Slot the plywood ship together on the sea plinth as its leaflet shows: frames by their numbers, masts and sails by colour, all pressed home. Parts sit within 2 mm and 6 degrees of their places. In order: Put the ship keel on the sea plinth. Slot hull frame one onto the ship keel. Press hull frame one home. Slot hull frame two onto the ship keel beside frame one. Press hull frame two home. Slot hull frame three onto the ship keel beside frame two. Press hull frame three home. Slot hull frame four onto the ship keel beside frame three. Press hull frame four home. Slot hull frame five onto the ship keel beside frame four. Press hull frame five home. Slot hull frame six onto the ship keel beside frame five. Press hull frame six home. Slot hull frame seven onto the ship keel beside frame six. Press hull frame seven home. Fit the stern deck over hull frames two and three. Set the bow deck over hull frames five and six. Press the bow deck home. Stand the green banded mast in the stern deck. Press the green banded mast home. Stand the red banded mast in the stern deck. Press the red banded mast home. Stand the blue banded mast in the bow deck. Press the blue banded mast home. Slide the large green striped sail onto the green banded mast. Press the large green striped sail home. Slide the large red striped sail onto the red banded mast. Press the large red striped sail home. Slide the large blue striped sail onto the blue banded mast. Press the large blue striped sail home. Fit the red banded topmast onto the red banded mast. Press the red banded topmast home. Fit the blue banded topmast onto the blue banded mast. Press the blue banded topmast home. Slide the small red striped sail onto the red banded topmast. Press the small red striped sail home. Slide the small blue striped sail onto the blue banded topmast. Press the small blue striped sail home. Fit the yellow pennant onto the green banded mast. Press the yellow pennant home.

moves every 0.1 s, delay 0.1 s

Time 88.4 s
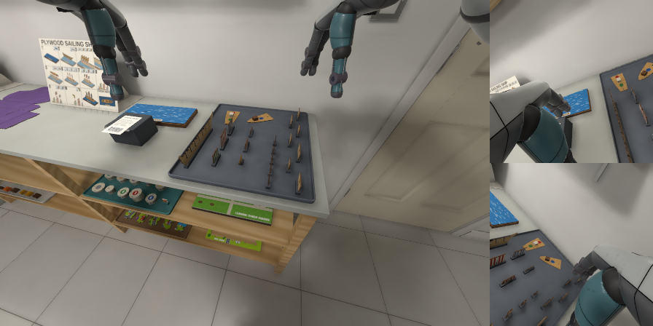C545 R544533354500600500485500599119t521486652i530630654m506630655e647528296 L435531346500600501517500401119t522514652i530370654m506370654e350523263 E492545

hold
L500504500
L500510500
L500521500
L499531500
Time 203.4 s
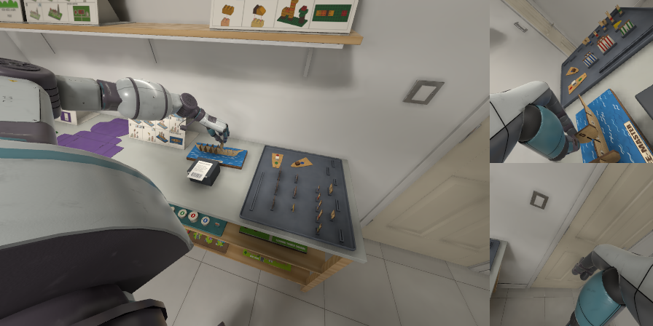C544 R640538276500600500573500568119t521486652i530630654m506630655e645542162 L467632432514596526401511511000t522451653i525432655m509445585e371537345 E548544

hold
L500501500
hold
hold
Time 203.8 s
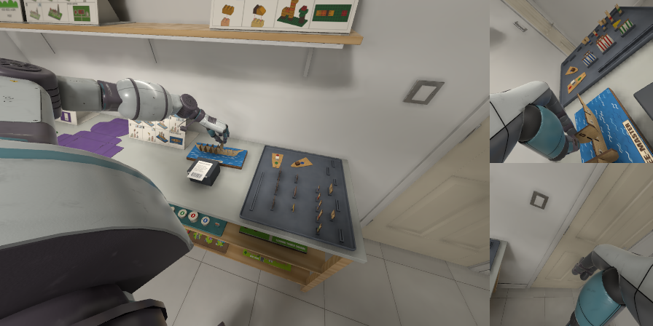C544 R640538276500600500573500568119t521486652i530630654m506630655e645542162 L467633432514596526401511511000t522451653i525432655m509445585e371537345 E548544

L500505499
L500509499
L500510500
L500506501
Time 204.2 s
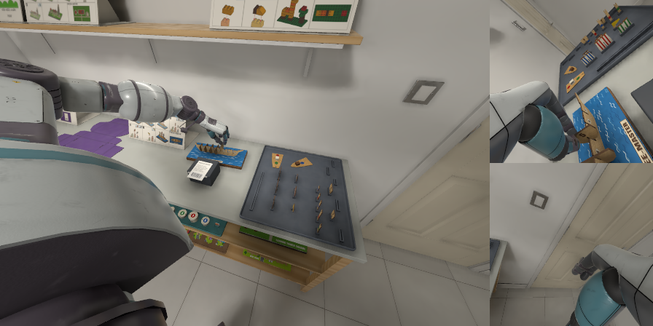C544 R640538276500600500573500568119t521486652i530630654m506630655e645542162 L467636432514596526401511511000t522451653i525432655m509445585e372538346 E548544

L501505500
L501505500
L500507500
L500508500
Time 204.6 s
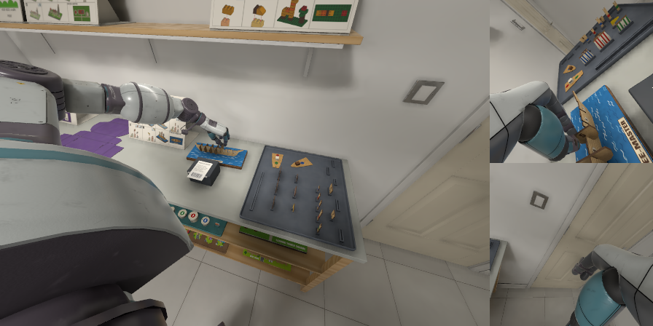C544 R640538276500600500573500568119t521486652i530630654m506630655e645542162 L467638432514596526401511511000t522451653i525432655m509445585e372539347 E548544

L500510500
L500510500
hold
hold
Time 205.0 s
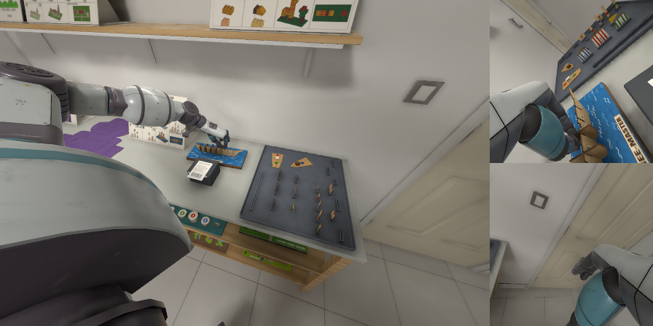C544 R640538276500600500573500568119t521486652i530630654m506630655e645542162 L467642432514596526401511511000t522451653i525432655m509445585e373540347 E548544

L500500500
hold
Lt500498499
Lt500499500i500501500
L500499500t501500500i500499500
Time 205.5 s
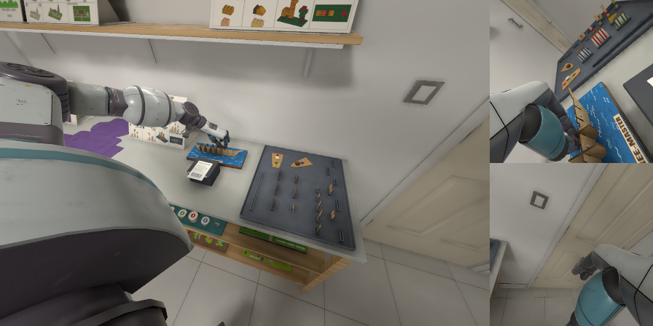C544 R640538276500600500573500568119t521486652i530630654m506630655e645542162 L467642432514596526401511511000t522452653i525432655m509445585e373540347 E548544

Lt500501500
Li500499500
Lt500501500i500499500
Lt500503500i499497500
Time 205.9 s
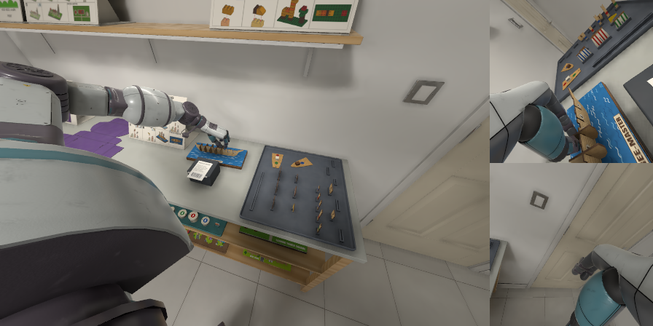C544 R640538276500600500573500568119t521486652i530630654m506630655e645542162 L467642432514596526401511511000t522453654i524430655m509445585e373540347 E548544

Lt500507500i499494500m500500502
Lt500509500i499492500m500500505
Lm500501505
Lm500501504
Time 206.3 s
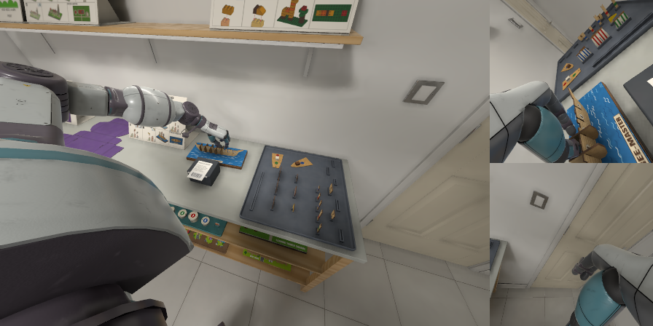C544 R640538276500600500573500568119t521486652i530630654m506630655e645542162 L467642432514596526401511511004t522459653i524424655m509445588e373540347 E548544

Lt500504500m500500503
Lt500504500
Lt499505501
Lt499506501
hold
L499499500t499506501
L498492500t499507501
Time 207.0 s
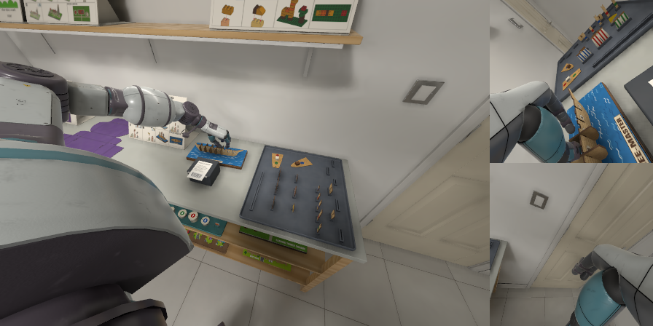C544 R640538276500600500573500568119t521486652i530630654m506630655e645542162 L467641432514596526401511511006t522460653i523422655m509446592e373540347 E548544

L498485500500500501500
L498483500498497501500
L498485498496494502500t500502501
L498491497493490504500t501497500
